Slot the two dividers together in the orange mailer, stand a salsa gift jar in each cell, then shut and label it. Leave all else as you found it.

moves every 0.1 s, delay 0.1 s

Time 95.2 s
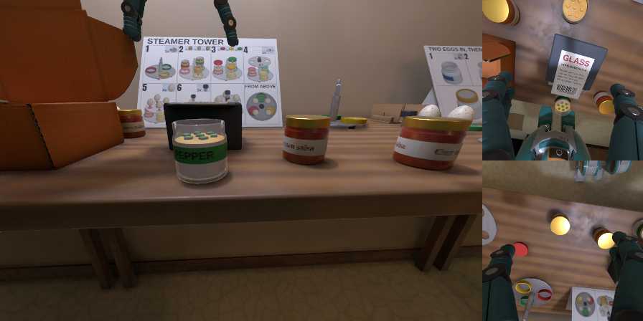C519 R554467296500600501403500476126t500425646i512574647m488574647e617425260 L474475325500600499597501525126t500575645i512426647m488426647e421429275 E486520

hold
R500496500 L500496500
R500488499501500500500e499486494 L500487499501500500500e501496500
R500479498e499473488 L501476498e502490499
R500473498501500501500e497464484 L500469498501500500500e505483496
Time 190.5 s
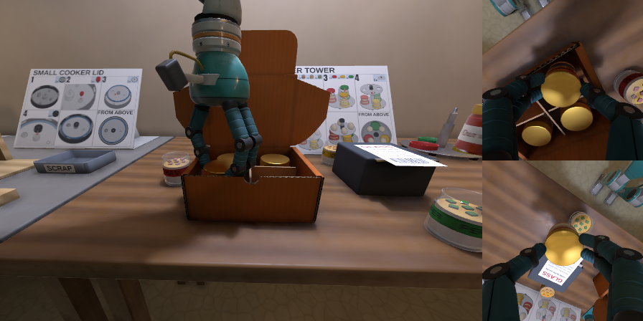C520 R576500299503600496416500446044t500469645i512529646m488532647e622449244 L487526307497600496418500558045t500531645i512470646m488468647e422445284 E502521

L500505499
hold
hold
hold
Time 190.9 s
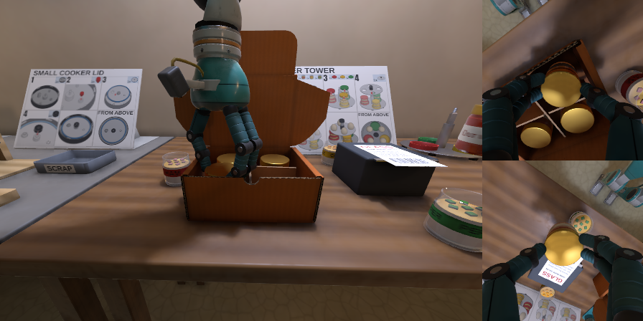C520 R576500299502600496416500446044t500469645i512529646m488532647e622449244 L487527307498600496418501558045t500531645i512470646m488468647e422446284 E502521

Rt500524493i500480494m500477493
L500499500500500500500t500474492
hold
hold
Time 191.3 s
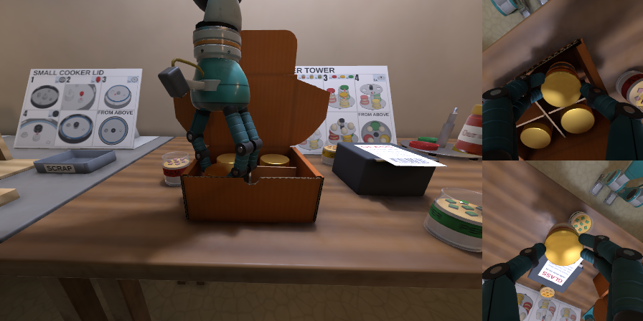C520 R576500299502600496416500446044t500469645i512529646m488531646e622449244 L487527307498600495418501557045t500531645i512470646m488468647e422446284 E502521

hold
R485500503 Lt500477493i500518495m500521494
R468500507 Lt500490498i500508498m500509498
R454500510 L499491499t500501500i500499500m500499500
R447500511 L498479499500501501500t500502500i500498500m500498500
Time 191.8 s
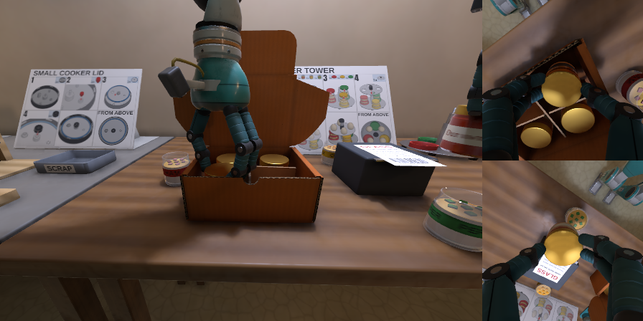C520 R567500301503600496416500446044t500468645i512529646m488531646e617450253 L487527307497600495418501558046t500532645i512470646m488467647e422445284 E502521

R443500511e466500538 L495464500499507500500
R443501510e462499536 L491453501498514500500
R442503509e460501533 L481450504497521499500i500499500m500501500
R442504508e458502531 L471451509497527499500
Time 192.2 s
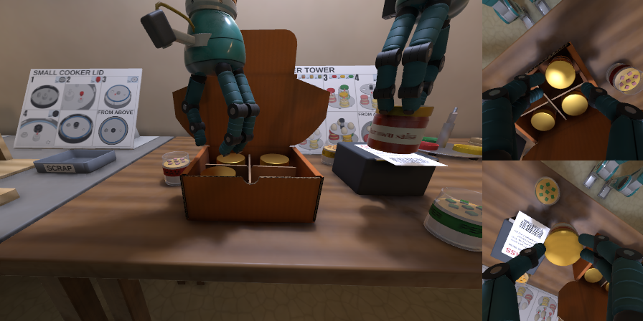C520 R543501305503600495416500446044t500468645i512529646m488531646e601451268 L484510308497600494427502569049t500534645i512469646m488466647e417438281 E502521

R443506505500500500500e457503528 L464457516497530499500i500499500
R445507502e457503524 L463461523499532498500
R452505501e461501518 L468468534501532497500
R462506500e468502512 L475479541503531497500
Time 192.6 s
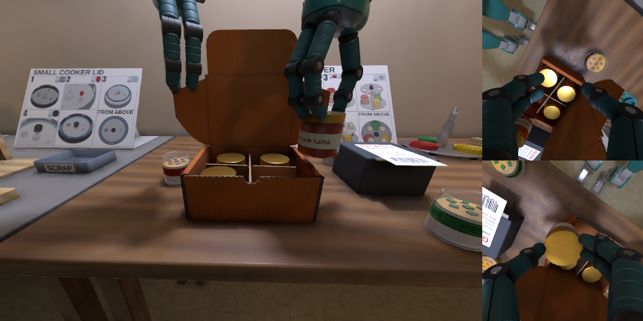C520 R519503307503600495416500446044t500468645i512529646m488531646e583452279 L470491316498600493465506593050t500534645i512468646m488467647e410435277 E502521

R479504501 L492490539505528498500
R493501501 L507494532506523498500
L510500518503514499500
L505500506502505500500
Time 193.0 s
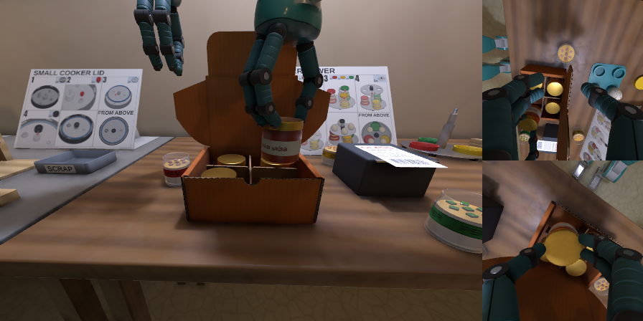C520 R511506307503600495416500446044t500468645i512529646m488531646e578453280 L467488331500600499501501600050t500534645i512468646m488467647e415438280 E502521

hold
hold
R499503497500502500500
R499508495500503500500 L501500500
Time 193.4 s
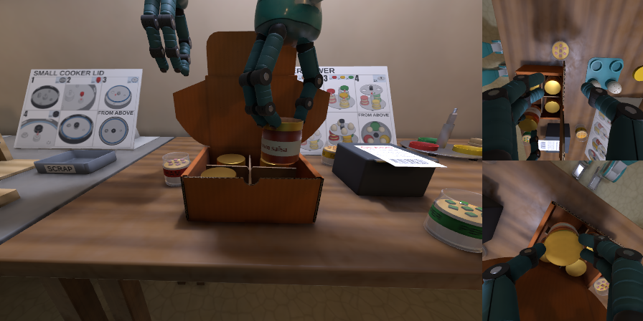C520 R511506307503600496416500446044t500468645i512529646m488531646e578453280 L468488332500600500503500600050t500534645i512468646m488467647e415437280 E502521

R500512496
R500514498
R500515499
R500515501
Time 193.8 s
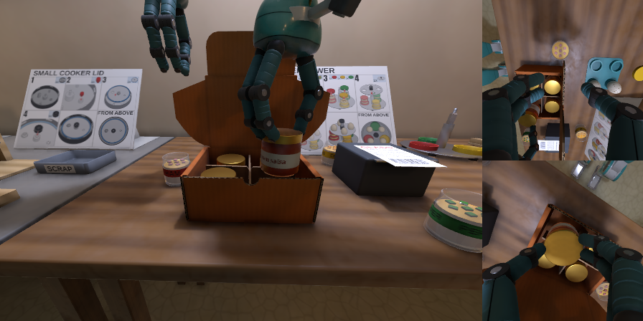C520 R511511306503600496414500448044t500468645i512529646m488531646e579456281 L468488332500600500503500600050t500534645i512468646m488467647e415437280 E502521

R500515504
R500516506
R500518504
R500519501
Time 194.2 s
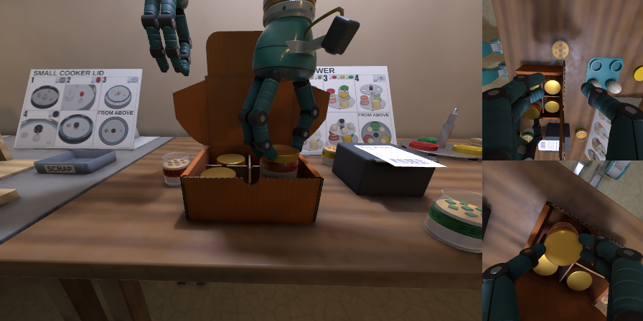C520 R511518308503600496414500448044t500468645i512529646m488531646e578460281 L468488332500600500503500600050t500534645i512468646m488467647e415437280 E502521

R500515500
R500510500
R500506500
R500504500
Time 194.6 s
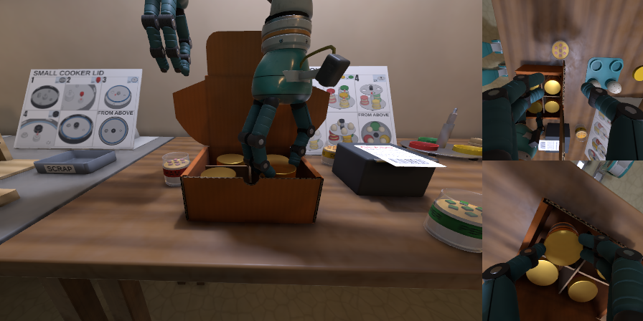C520 R511524308503600496414500448044t500468645i512529646m488531646e578463281 L468488332500600500503500600050t500534645i512468646m488467647e415437280 E502521

hold
hold
hold
R500500500t500513497i500490498m500489498 Lt500495500i500504500m500509500
Rt500499500i500499500m500499500 Lm500510500
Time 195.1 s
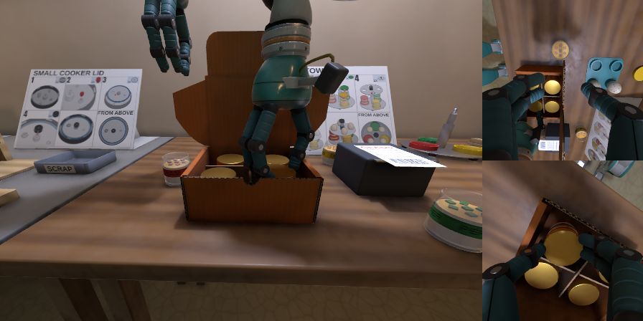C520 R511525308503600496414500448045t500468645i512529646m488531646e578464282 L468488332500600500503500600048t500533645i512468646m488468647e415437280 E502521

Rt500499500i500501500m500501500 Lt500495500i500504500m500505500
Rt500499500i500502500m500502500 Lt500495500i500504500m500504500
Ri500501500m500501500 Lt500495500i500504500
Lt500496500i500504500
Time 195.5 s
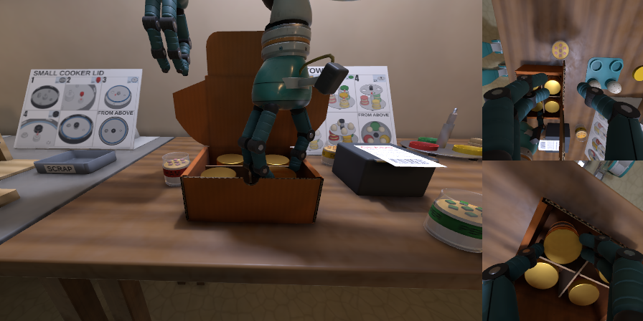C520 R511525308503600496414500448048t500466646i512530646m488533647e578464282 L468488332500600500503500600035t500527645i512473646m488476647e415437280 E502521

Lt500499500i500500501
Lt500495499i500503500m500505499
R500494500 Lt500499500m500501500
R500484500 Lt500496499m500503499
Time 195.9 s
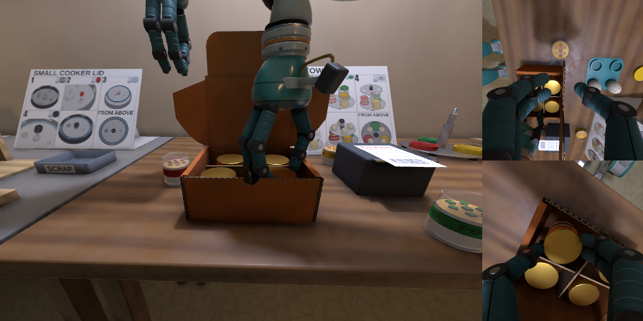C520 R511524308503600496414500448048t500466646i512530646m488533647e578463282 L468488332500600500503500600028t500523645i512476646m488479646e415437280 E502521

R502471500501497500500i500502500e502481498 Lt500501500i500501500m500498500
R505458500502491501500e505475496
R512451503502484501500e511475493 Lt500502501
R523451509502476502500e517478490
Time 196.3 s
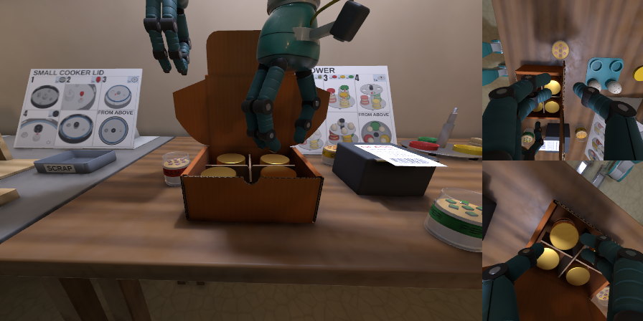C520 R513508308502600498422501438049t500466645i512532646m488533647e581454280 L468487332500600500503500600029t500523645i512477646m488477646e415437280 E502521

R531453514503470502500
R534455518503468501500
R531462523502467500500
R525471531501467500500
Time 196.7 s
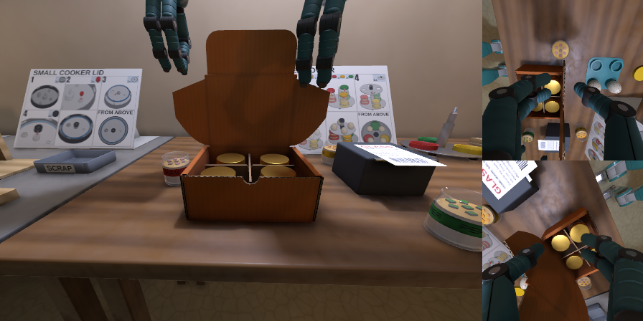C520 R527489316500600502458502409049t500466645i512532646m488533647e588447275 L468487332500600500503500600030t500524646i512477646m488477646e414437280 E502521

R517484536499469500500
R509496538498473499500
R504502530499481499500e480499508
R501502514
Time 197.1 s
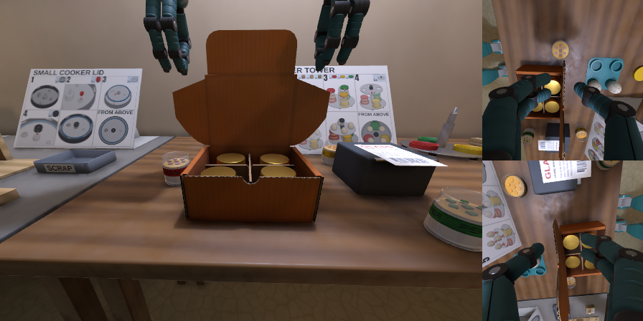C520 R532485330500600499495499400049t500466645i512532646m488533647e581447278 L468487332500600500503500600030t500524646i512477646m488477646e415437280 E502521

R500500503501498500500 L500499499
hold
hold
hold
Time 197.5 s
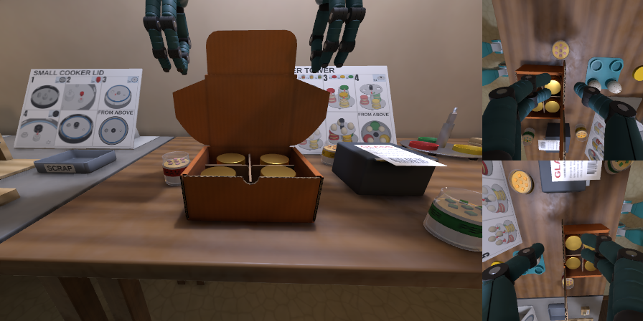C520 R532485331500600500497500400049t500466645i512532646m488533647e581447278 L468487332500600500503500600030t500524646i512477646m488477646e414437280 E502521

hold
hold
R500500501
hold
hold
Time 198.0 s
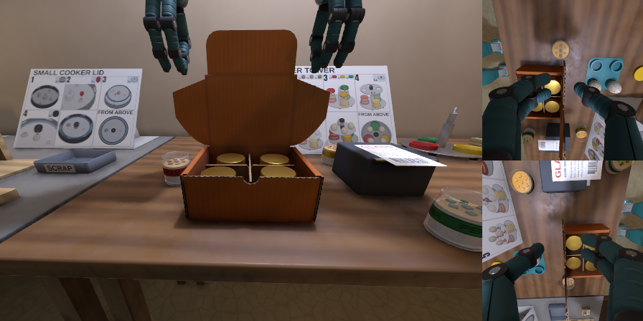C520 R532485332500600500497500400049t500466645i512532646m488533647e581447278 L468487332500600500503500600030t500524646i512477646m488477646e414437280 E502521

hold
R500510500500498500500t500508500i500492500m500492500 L500509501499500500500t500498499
R501519501499497500500t500512500i500489500m500488500 L500519502499501500500t500491498i500506499m500506499
R501523502t500512500i500489500m500488500 L500523502499501500500t500496500i500503500m500503500
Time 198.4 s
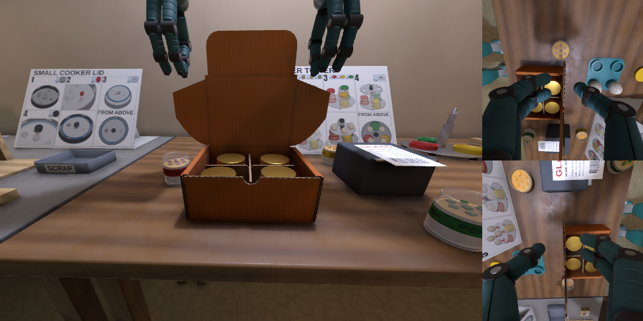C520 R532489332500600500499500400038t500472646i512527646m488527647e581449279 L468491332500600499504501600027t500522645i512478646m488478646e414439281 E502521

R500521501t500504499i500497500m500497499 L500519501t500493498i500505499m500505499
R500520500500499500500t500515495i500489497m500489497 L500518500t500485494i500513496m500513496
R501518499t500502500i500499500m500498500 L500517500t500498500i500502500m500502500
R500511500500500500500t500511497i500492498m500491498 L500510500t500506502i500498501m500498501
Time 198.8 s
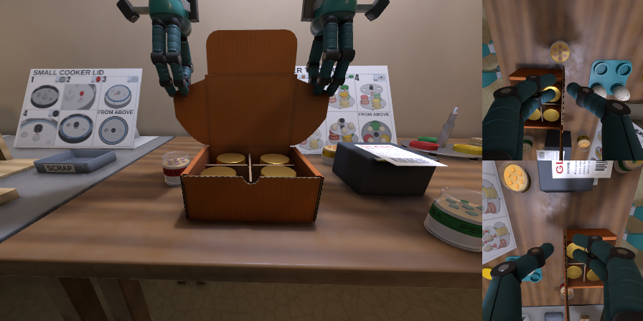C520 R532498332500600499500499400016t500485643i512517645m488518645e583454279 L468499332500600499504501600006t500510642i512487644m488487644e413443282 E502521

Rt500495503i500502502m500501502 L500504500t500510504m500494503
hold
Rt500494502
Rm500502500
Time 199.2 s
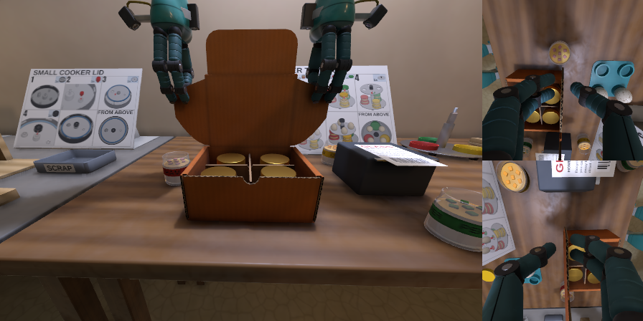C520 R532499332500600499500499400021t500480646i512519647m488518647e583454279 L468500332500600499504501600021t500520645i512482646m488481647e413443282 E502521

hold
hold
R501500499
hold
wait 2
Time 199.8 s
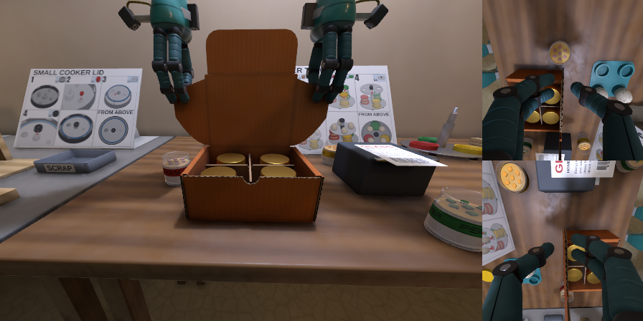C520 R532499332500600499500499400022t500480645i512519647m488519646e583454279 L468500332500600499504501600021t500520645i512482646m488481647e413443282 E502521

Rt500505500i500495500m500495500 Lt500495500i500504501m500506500
hold
Rt500505500i500494500 Lt500495500i500504500m500506500
Rt500505500i500494500m500495500 Lt500495500i500506500m500506500
Rt500505500i500494500m500495500 Lt500495500i500506500m500506500
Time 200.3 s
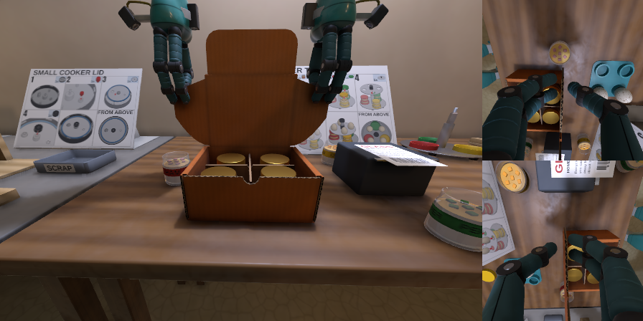C520 R532499332500600499500499400012t500485645i512514647m488515646e583454279 L468500332500600499504501600011t500515645i512485647m488487647e413443282 E502521

Rt500505500i500494500 Lt500495500m500506500
Rt500505500i500494499m500495500 Lt500495500i500506500m500506500
Rt500505500i500497499m500495500 Lt500495500i500506500
Rt500505500i500500499m500495500 Lt500494497i500505498m500506497
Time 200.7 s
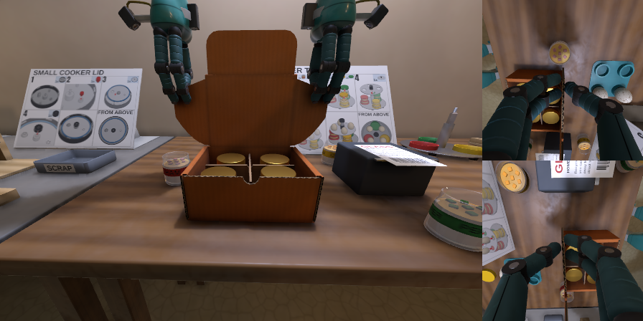C520 R532499332500600499500499400001t500491646i512509647m488510647e583454279 L468500332500600499504501600001t500510646i512491647m488493648e413443282 E502521

Rt500501499i500498499m500499499 Lt500482490i500513493m500515492
Rt500512493i500488495m500490495 Lt500472481i500522487m500524486
Rt500524485i500478489m500481489 Lt500469479i500524486m500525485
Rt500531478i500473485m500474485 Lt500469479i500524486m500526485
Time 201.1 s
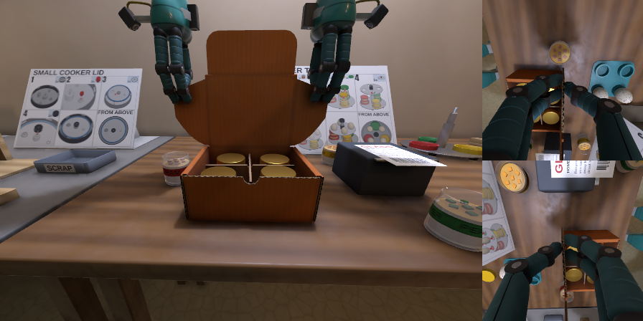C520 R532499332500600499500499400000t500493645i512508646m488508646e583454279 L468500332500600499504501600000t500508645i512493646m488494646e413443282 E502521

Rt500530479m500475486
R499499498500506500500t500529480 L500499497500494500500
R499498493500517500500 L501499493500483500500
R498498490500525500500i500475486 L502499490500475500500
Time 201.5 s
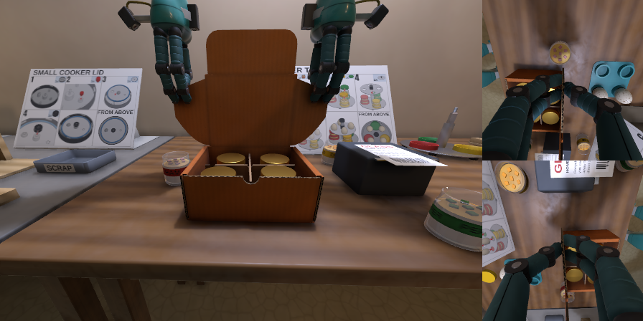C520 R532499331500600499493499400000t500494644i512507646m488507646e584454279 L468500331500600499497501600000t500507645i512494646m488494646e412443281 E502521

R497499489500528499500e505495497 L503499489500473500500
R495499490500528499500e503494497 L504500490500472500500
R494499490500528500500e502496498 L505500490500472500500
R493499491500528500500e501497499 L506499491500472500500
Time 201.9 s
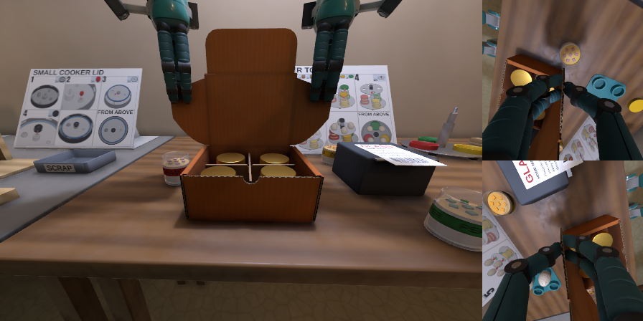C520 R531499327501600499454500411000t500493644i512506646m488507646e586452277 L469500327500600499458501591000t500508645i512494646m488494646e411441280 E502521

R493499491499528500500 L507499491500472500500
R492499492499528500500 L508500492500472500500
R491498492500528499500 L509499493500472500500e505491498
R490499493500528499500 L509500493500472500500
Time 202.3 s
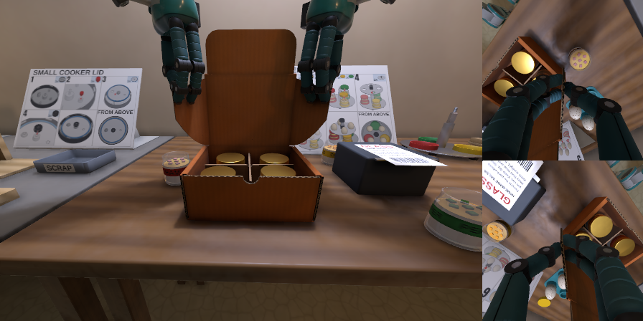C520 R528499323500600499422499438000t500493644i512506646m488507646e586452277 L471500323500600499425501566000t500508645i512494646m488494646e412438279 E502521

R490499494500528500500 L510499494500472500500
R489500496500528500500 L510500495500473500500
R489499497500528499500 L510500496500473500500
R489499498500528499500e491494502 L510500497500472500500
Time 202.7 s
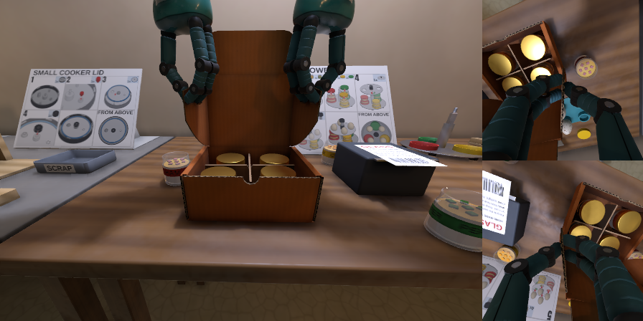C520 R524499321500600499403500475000t500493644i512506646m488507646e583451278 L476500321500600499405500531000t500508645i512494646m488494646e415436279 E502521

R489499499500528499500e491494502 L511500498500472500500
R489499500500528500500e491496502 L511500499500473500500
R489500501500528500500e491497503 L510500500499473500500
R492499502500521499500 L508499500499478500500
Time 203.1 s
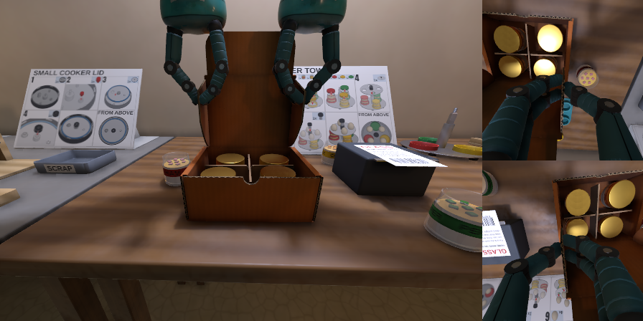C520 R519499321500600499401500516000t500493644i512506646m488508646e580449279 L480500321500600499400500490000t500508645i512494646m488494646e419434279 E502521

R497500501500510499500 L504500500500489500500
R500499501500503500500
hold
hold
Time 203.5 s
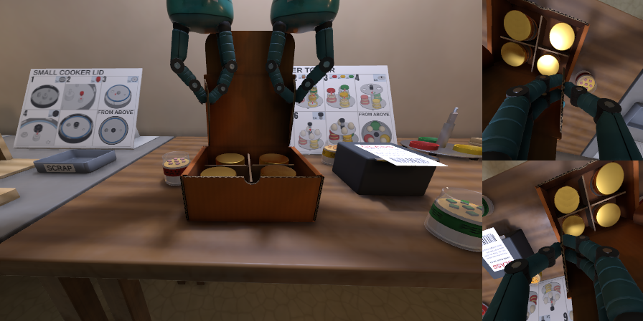C520 R518498321500600499405500530000t500493644i512506646m488508646e579449279 L482500321500600499403500476000t500507645i512494646m488494647e420433280 E502521

hold
R506499499500486500500t500523486i500481490m500481490 L495500499500514500500t500476486i500518491m500521489
R511499498500471500500t500508496i500493497m500493497 L490500499500528500500t500492496i500506497m500507497
R514499499500466501500t500499500i500501500m500501500 L487499500500533500500t500501500i500499500m500499500
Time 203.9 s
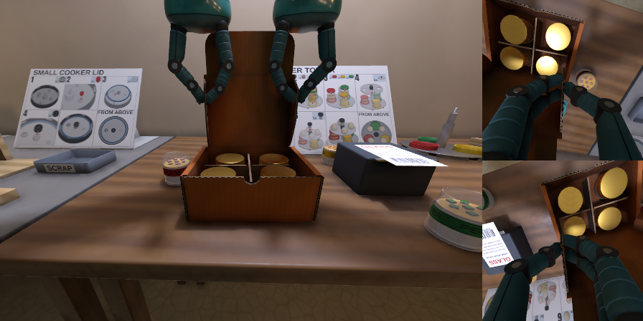C520 R520498321500600499400500510000t500493644i512506646m488508646e581450279 L479500321500600499400500496000t500508645i512494646m488494647e418434279 E502521

R514497500500466501500t500498500i500502500m500502500 L487498501500533500500t500502500i500498500m500498500
R512489501500467500500t500498500i500503500m500503500e507495496 L488491503501532500500t500503500i500497500m500497500
R511479503500469500500t500497500i500504500m500504500 L489482504501531500500t500503500i500496500m500496500
R508470503501474501500t500487500i500513500m500512500 L491474504500526500500t500512500i500488500m500487500
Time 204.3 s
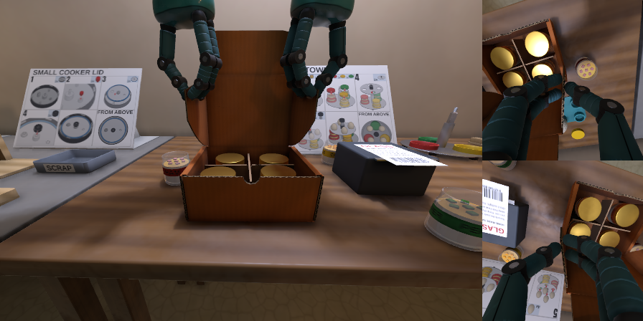C520 R525494322500600499408500462004t500489645i512509646m488511646e584448277 L474496322500600499409501542004t500512645i512491646m488491647e413435278 E502521

R505465502501477503500t500486500i500513500 L493472503500523500500t500520500i500481500m500480500
R502461500503475506500t500490500m500509500 L495478503502526501500t500516500i500483500
R500458500504471510500 L496486504503530501500
R497458502505468511500t500499500e503488495 L496490504502533501500e498499497
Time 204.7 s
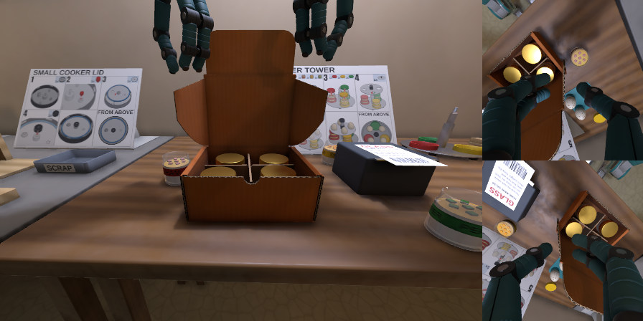C520 R526477322491600501429495430028t500477645i512522646m488522646e585444276 L472487323500600501433499574040t500530645i512473646m488473647e412433277 E502521

R493462506506467511500i500501500e496489498 L495491504502533501500e498498498
R483471511508468511500 L495491505503533501500
R474483515508468510500 L495492505503533501500
R472495517509469509500 L495491505503533502500
